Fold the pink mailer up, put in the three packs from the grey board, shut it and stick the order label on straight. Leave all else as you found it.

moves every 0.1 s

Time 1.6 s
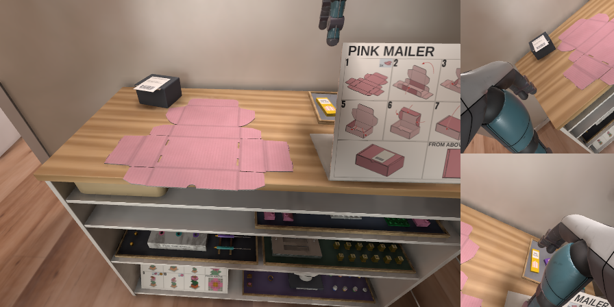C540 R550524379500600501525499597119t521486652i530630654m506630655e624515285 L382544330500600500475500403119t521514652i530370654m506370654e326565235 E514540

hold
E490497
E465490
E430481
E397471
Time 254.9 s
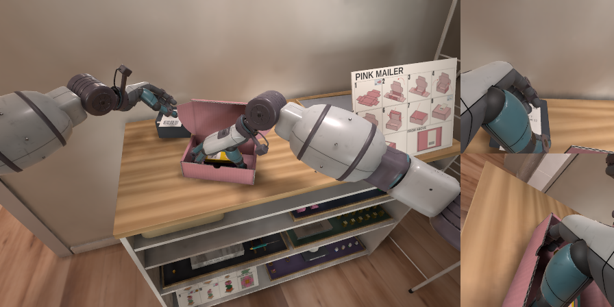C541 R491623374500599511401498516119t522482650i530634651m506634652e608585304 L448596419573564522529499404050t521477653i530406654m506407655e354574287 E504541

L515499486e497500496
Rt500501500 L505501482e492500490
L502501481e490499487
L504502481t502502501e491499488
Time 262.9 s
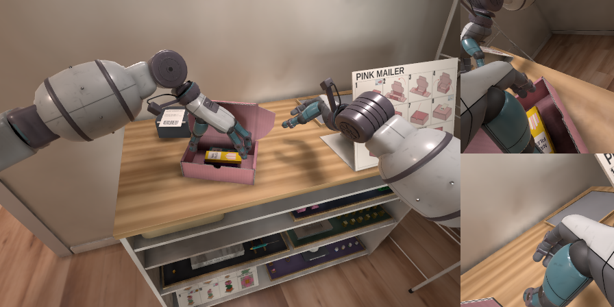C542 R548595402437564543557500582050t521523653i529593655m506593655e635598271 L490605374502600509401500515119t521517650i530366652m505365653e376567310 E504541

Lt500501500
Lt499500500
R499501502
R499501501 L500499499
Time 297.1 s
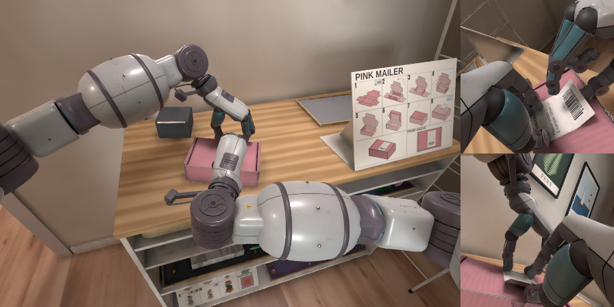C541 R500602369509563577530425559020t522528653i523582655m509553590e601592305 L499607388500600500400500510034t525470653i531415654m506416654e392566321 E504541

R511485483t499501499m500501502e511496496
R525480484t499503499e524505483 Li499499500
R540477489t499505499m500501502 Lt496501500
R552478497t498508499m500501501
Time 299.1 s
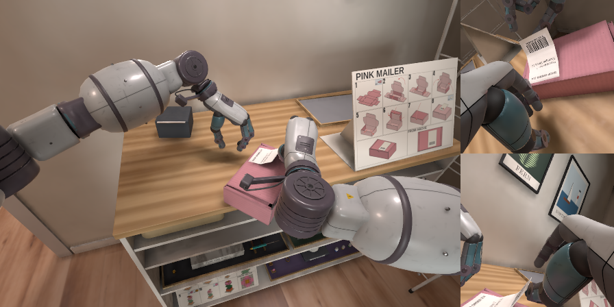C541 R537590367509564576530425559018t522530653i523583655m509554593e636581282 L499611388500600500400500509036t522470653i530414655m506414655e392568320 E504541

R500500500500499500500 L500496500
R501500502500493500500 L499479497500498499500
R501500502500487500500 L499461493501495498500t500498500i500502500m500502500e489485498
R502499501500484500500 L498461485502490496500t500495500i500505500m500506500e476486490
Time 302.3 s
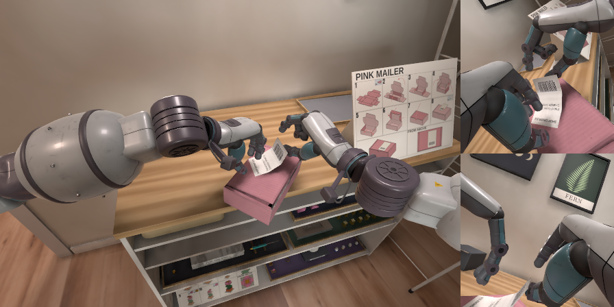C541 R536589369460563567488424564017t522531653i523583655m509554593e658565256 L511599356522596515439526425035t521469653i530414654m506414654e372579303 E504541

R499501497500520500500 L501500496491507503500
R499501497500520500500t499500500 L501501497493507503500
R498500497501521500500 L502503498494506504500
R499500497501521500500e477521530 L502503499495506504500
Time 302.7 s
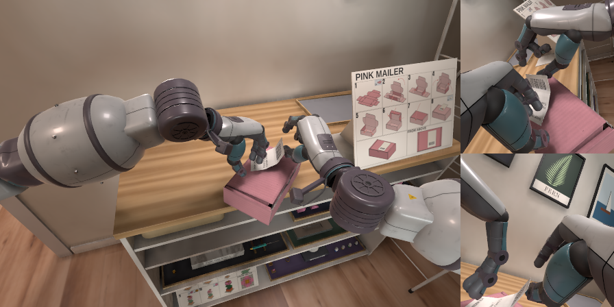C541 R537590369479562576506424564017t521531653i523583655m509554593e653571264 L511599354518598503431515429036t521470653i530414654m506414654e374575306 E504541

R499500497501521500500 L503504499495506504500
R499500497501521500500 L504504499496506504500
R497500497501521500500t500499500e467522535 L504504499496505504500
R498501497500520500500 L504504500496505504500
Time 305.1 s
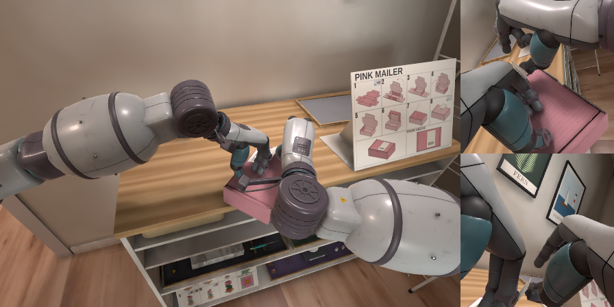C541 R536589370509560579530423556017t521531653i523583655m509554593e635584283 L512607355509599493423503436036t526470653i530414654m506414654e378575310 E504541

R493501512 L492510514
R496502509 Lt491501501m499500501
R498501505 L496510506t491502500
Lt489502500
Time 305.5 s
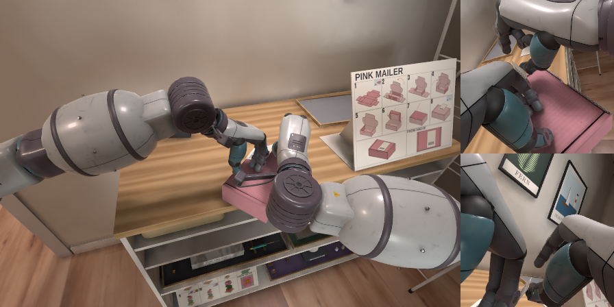C541 R534589372509561579530423556017t521531653i523583655m509554593e633584285 L511607357510599493423503436035t527470654i530414654m506414654e378575310 E504541

Lt488502500
Rt501500500 Lt488502500m500499501
Lt489502500
Lt489502499
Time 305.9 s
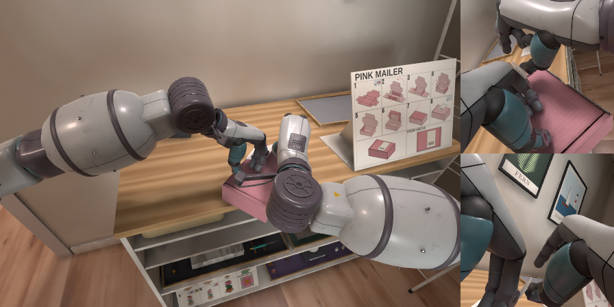C541 R534589372509560579530423556017t521531653i523583655m509554593e633584285 L511607357510599493423503436035t524470654i530414654m505414655e377575310 E504541

R500502503
Lt492502499
R499502503
hold
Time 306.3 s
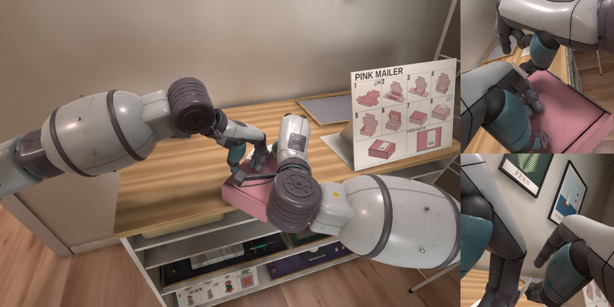C541 R534589372509560579530423556017t522531653i523583655m509554593e633584285 L511607357510599494423504436036t519470653i530414654m506414654e377575310 E504541

hold
Rt500499500 Lt496502500m500498500
L498507503t498501500i500499500m500499500
L498502503t501497500i500501500m500501500
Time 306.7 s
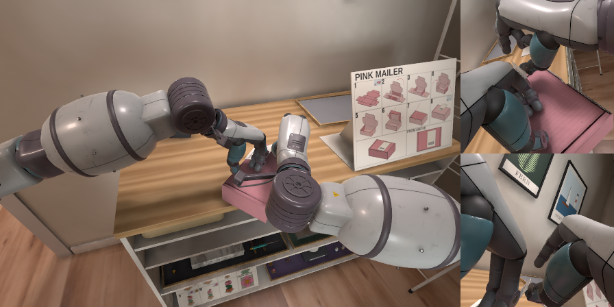C541 R534589372509560579530423556018t522530653i523583655m509554593e633585285 L510607357509599494423503436036t520470653i530413654m506414654e377575310 E504541

L498496502t502494500i500504500m500502500
L497490500t502491499i500505500m500503500
R501499498500501500500t500501500e500496502 L495485492501499498500t501503500i500499500m500499500
R502497494499501499500 L491483484503497496500t500506501
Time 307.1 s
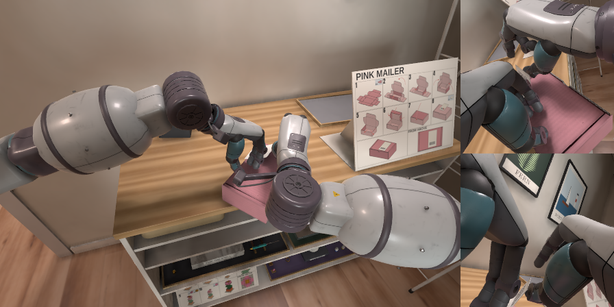C542 R534590372509561579531423556018t521530653i523583655m509554593e633584284 L509604356510599494423504436027t522464652i529417654m506416654e376573308 E504541

R501496490499501498500 L486483478504496495500t500506501
R498498489499501498500t499500500 L484484476504496495500
R495501489 L488488481503497496500
R495502490 L494494490
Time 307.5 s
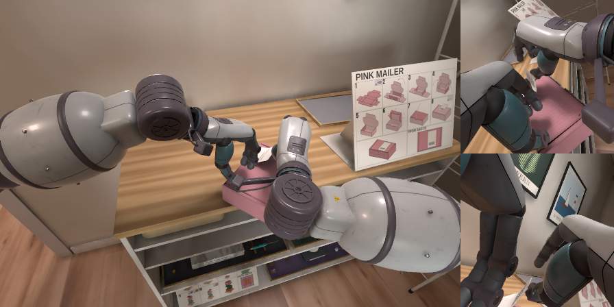C541 R534589367511561578530423556017t521531653i523583655m509554593e633584285 L504597347518598501428514432035t521470653i530414654m506414654e368573302 E504541

R495502490499500499500 Le497496499
R495502490
R496502492
Re498499502
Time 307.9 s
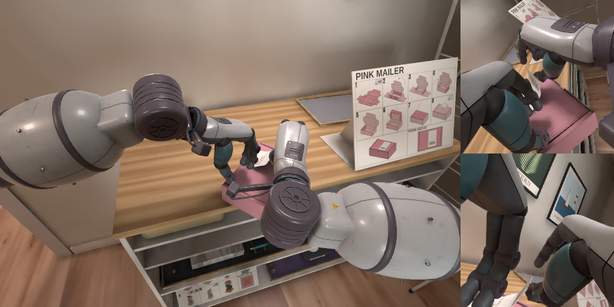C541 R532589363512562578529423557017t521531653i523583655m509554593e631585286 L504597347518598500427513432035t521470653i530414654m506414654e366572301 E504541

hold
R500500500
Rt501500500
hold
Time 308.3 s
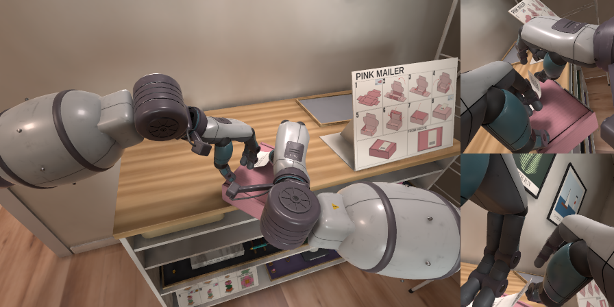C541 R532589363512562578529423557017t521531653i523583655m509554593e631585286 L504597347518598500427513432035t521470653i530414654m506414654e366572301 E504541

hold
R500500499
R500499498
hold
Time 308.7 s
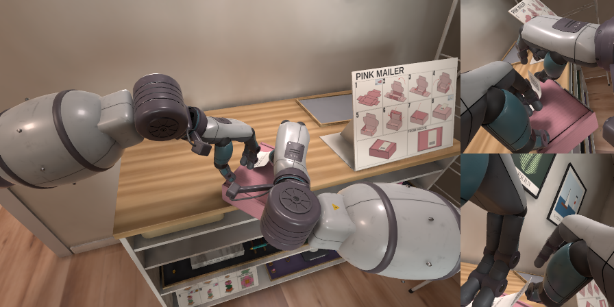C541 R532589363512562578529423557017t522531653i523583655m509554593e631585286 L504597347518598500427513432035t521470653i530414654m506414654e366572301 E504541

hold
hold
R503505498501500502500
R505509496502500504500
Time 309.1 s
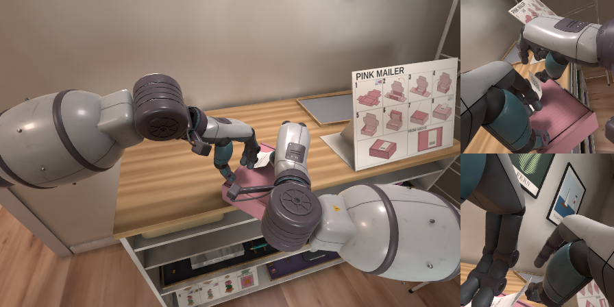C541 R533590362511562578530423556017t522531653i523583655m509554593e632585285 L504597347518598500427513432035t521470653i530414654m506414654e367572301 E504541

R507512495503501504500
R506510495503501504500t500500499 L502500502500499501500
R505511496503500504500 L507501511500498503500
R504511497503500504500t499500500e505503491 L514502522500497505500
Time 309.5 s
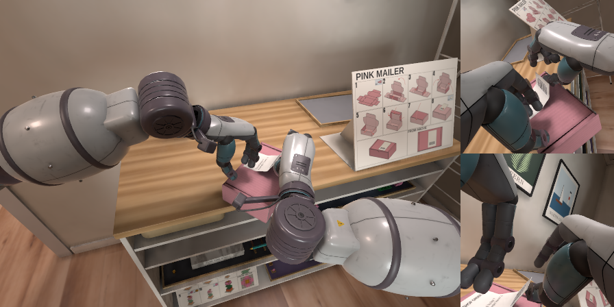C541 R535593361508559580534423553017t522531653i523583655m509554593e634589281 L505597349516599500428512432035t521470653i530414654m506414654e368572303 E504541

R505511498503500504500 L519504528500496507500
R505510498503500504500 L520504529500496507500
R503508499 L520506525500497506500
L519507521500498505500
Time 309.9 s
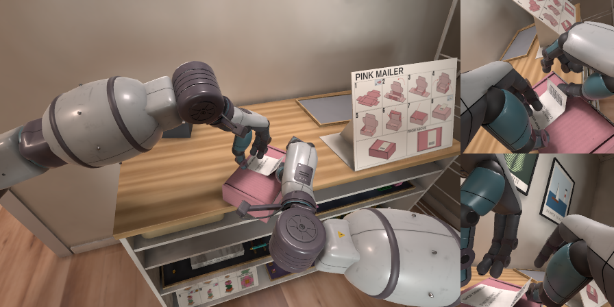C541 R536598360505556582538423550018t521530653i523583655m509554593e635590278 L513599360507600500431505428035t521470653i530414654m506414654e380571312 E504541

L519508519499499505500
R500500500 L518508518499500505500
L513505512
Rt501500500
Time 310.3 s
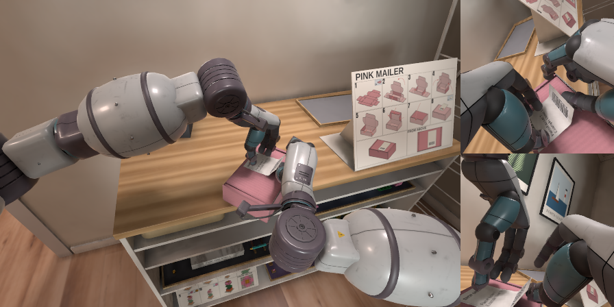C541 R536598360505557582538423551017t521531653i523583655m509554593e635590278 L519602366501600498431500428035t522470653i530414654m506414654e391571318 E504541

hold
hold
hold
hold
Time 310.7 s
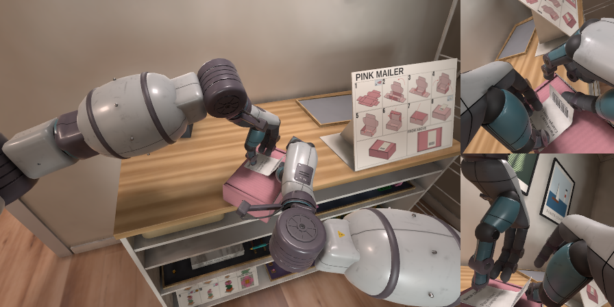C541 R536598360505556582538423551017t521531653i523583655m509554593e635590278 L519602366501600499431500428035t521470653i530414654m506414654e391571319 E504541

L504504501500500501500
R501502500500501500500 L508508501501500501500
R501502501 L510510500
R501503501 L509510500501499501500e508501504
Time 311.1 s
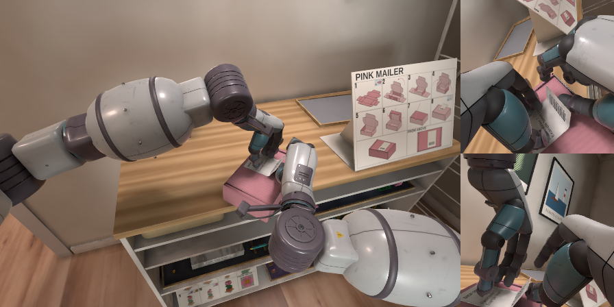C541 R536598360506557582538423550017t522531653i523583655m509554593e635591278 L522605366500600500431500428035t521470653i530414654m506414654e393572319 E504541

R501501501500501500500 L505509501
L502509500
L500509500
L500510500
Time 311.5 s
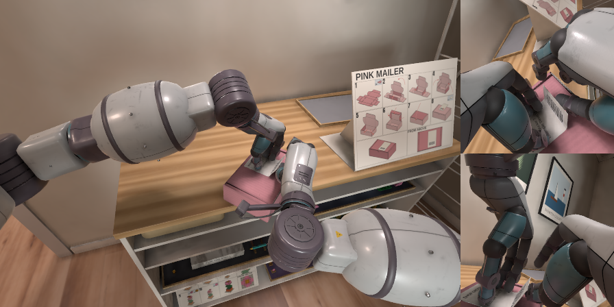C541 R536598361507557582539423550018t522530653i523583655m509554593e635591278 L523607367500600500432500427035t521470653i530414654m506414654e394573320 E504541

L500514500
Rt500502500 L500516500
L500517500t500501501i500500501
Rt500503500
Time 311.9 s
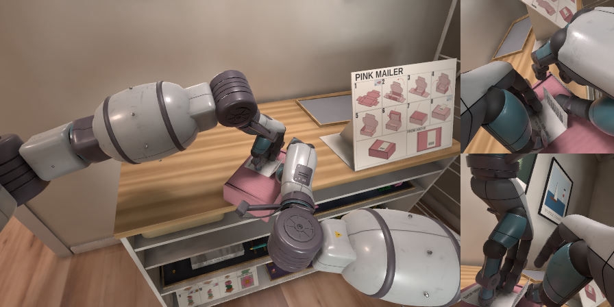C541 R537599361507556582539422550019t521529654i523583655m509554593e635591279 L523607367499600500432500427035t521470653i529414654m506414654e395573321 E504541

Lt500501501
R500500501t500504499 Lm500499501
Li501499500
hold
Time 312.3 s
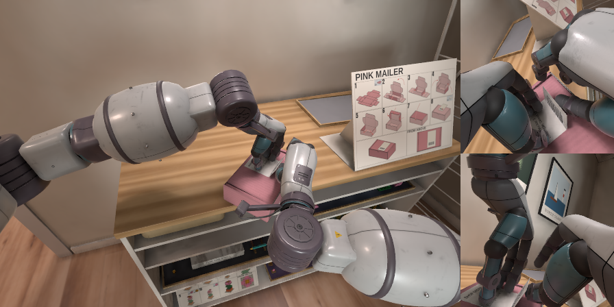C541 R536599361507556582539422550018t521530653i523583655m509554593e635591279 L523607367499600500432499427035t521470653i530414655m506414654e395573321 E504541

hold
R501498501 Lt500502501
R502496501
R502495500t500504499
R502496500t500502500
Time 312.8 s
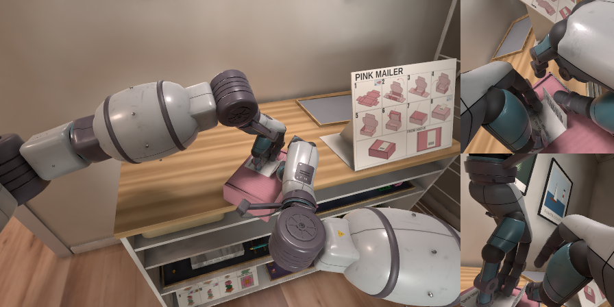C541 R537597360507556582539422550015t521533653i523583655m509554593e635591279 L523607367499600500432499427035t521470653i530414655m506414654e395573321 E504541

R502499501
L499517501t501502501
Rt500501500
Lt501503501
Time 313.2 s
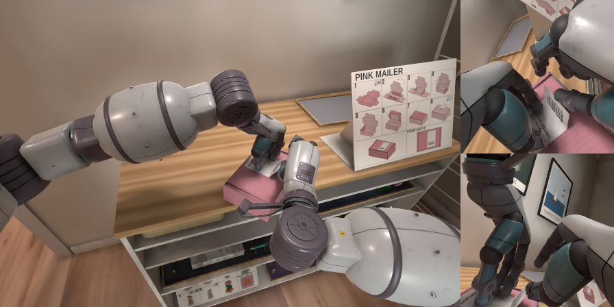C541 R537596360507556582539422550015t521533653i523583655m509554593e636591278 L523607367499600500432499427035t521470653i530414655m506414654e395573321 E504541

Lm500498501
hold
hold
R500502504
R500502505
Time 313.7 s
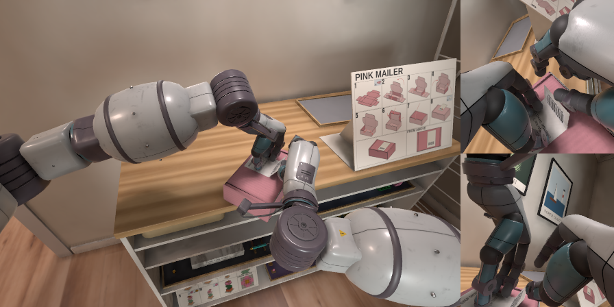C541 R537596360507556582539422550015t521533653i523583655m509554593e635591278 L523607367499600500431499427035t521470653i530414655m506414654e395573321 E504541

Li499499501
R501502503
Lt501504501i499499500
hold
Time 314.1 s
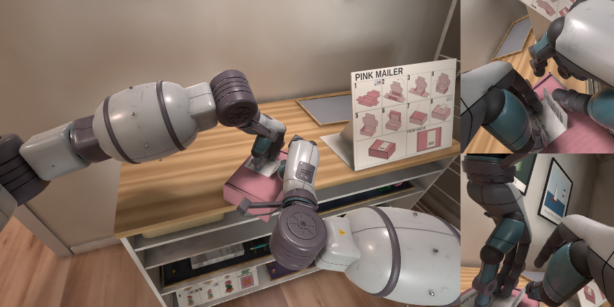C541 R537597361507556582539422550015t521533653i523583655m509554593e635591278 L523607367500600500431500427035t521470653i530414655m506414654e395573321 E504541

R501501502
R502498501 Li500499500
R504495500e504493500
R505494499
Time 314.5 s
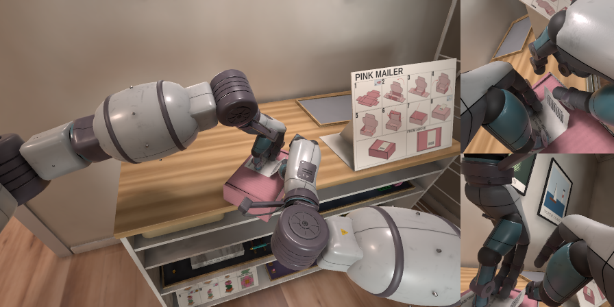C541 R538596361507556582539422550015t521533653i523583655m509554593e636590278 L523607367499600500431499427036t521470653i529414655m506414654e395573321 E504541

R504495499 Lm500498501
R503498500 Li501499500
hold
R501501503 Lt502504500
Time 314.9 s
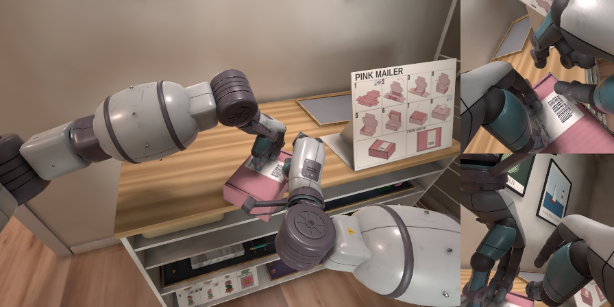C541 R539594359507556582539422550015t521533653i523583655m509554593e637588277 L523607367499600500431499427036t521470653i530413655m506414654e395573321 E504541

hold
hold
R505496508 L499514501t501502501m500498501
R512487517 L499508501t501497500i500502500m500501500
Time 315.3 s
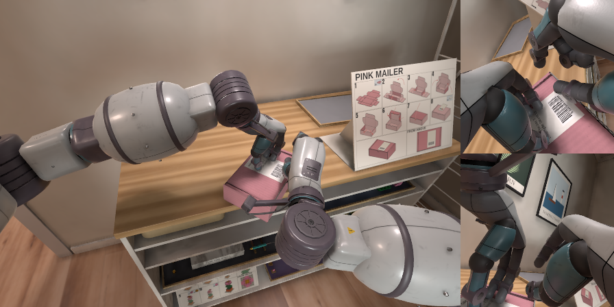C541 R539594360507556582539423550015t521533653i523583655m509554593e638588277 L523607367500600500431500427036t521471652i530413654m506414654e395573321 E504541

R519481528e512480498 L500503502t501492499i500505499m500502499
R520482535e511478499 L500498503t501490499i499507499m500503500
R518485542e507481502 L494495506t501491499m500502500
R516489548e502486505 L485494511t499505501i500496501m500498501
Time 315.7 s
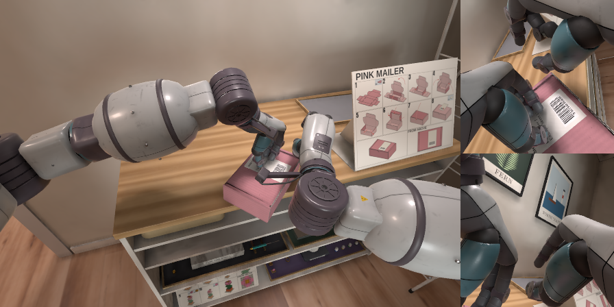C541 R547586373507557582539423550015t521533653i523583655m509554593e641580276 L522606368499600500431500427024t522462652i529419654m506417654e395572320 E504541

R514492551e500490507 L484500510
R514493552e497491509 L490506506
R515494553e495492510 L497512502
R516494553e494492512 L500515501
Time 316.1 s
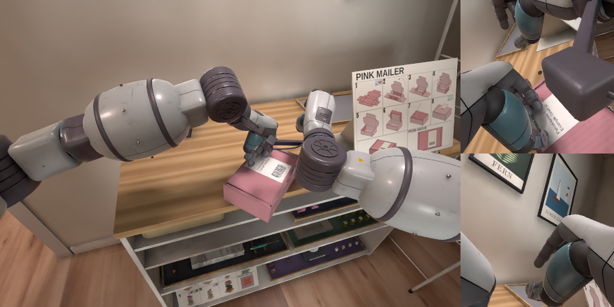C541 R553583393507557582539423550015t521533653i523583655m509554593e640576280 L518607371500600500432500427035t521469653i530414655m506414654e392572319 E504541

R515494553e492493513 L501516500t500501500
R514495554e491494514
R514495555e489494515 L501510500t501501501m500499500
R515495555e488494516 L501502499t501502501i500499500m500498500
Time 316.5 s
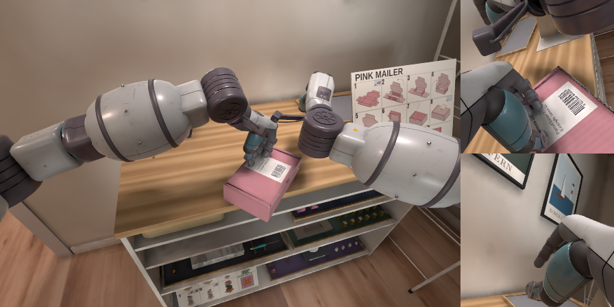C541 R558580412507557582539423550015t521533653i523583655m509554593e636574287 L518607371500600500432500427036t521470652i530414655m506414654e392573320 E504541

R515495554e487494517 L505494496t501506501i500495500m500494500
R515493553e485494518 L510487491501499501500t502511501i500490500m500490501
R510495539e487496514 L521485480503498504500t501512500i500489500m500490500
R506496519 L533489467506497507500t500511500i500490500m500490500
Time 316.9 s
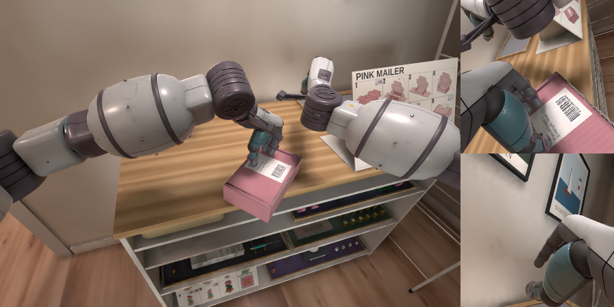C542 R564576434507557582539423550015t521534653i523583655m509554593e631571293 L522603367497600501433499426054t522479654i530405655m506405655e395570321 E504541

R501501504 L543496457507497509500t499510500i500490500m500490500
L545498455507497509500t500510500i500490500m500490500e554493521
L544502458506497509500t500510500i500489500m500489500e557491520
L540509460506497509500t500511500i500489500m500489500e559494516
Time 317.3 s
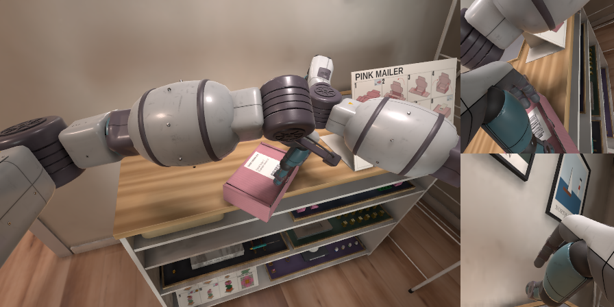C541 R565576435507557582539423550015t521534653i523583655m509554593e630571294 L538602351486598510436498423079t522492654i530392655m506392655e415568329 E504541

L530520470505498507500t500511500i500489500m500489500e547503509
L516532483503499505500t500511500i500490500m500489500e525513501
L502541495t500511500m500489500e504520496
L495542501t500510498i500490499m500489500e494521493
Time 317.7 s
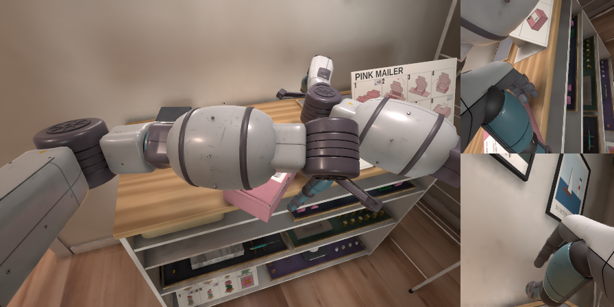C541 R564576435507556582539423550015t521534653i523583655m509554593e630571294 L546613343478596514438497422107t521506654i530379655m506378655e427571331 E504541

L494533503t500510497i500489498m500489499e492517494
L497517502t500508497i500491497m500492498
Lt500505498
hold
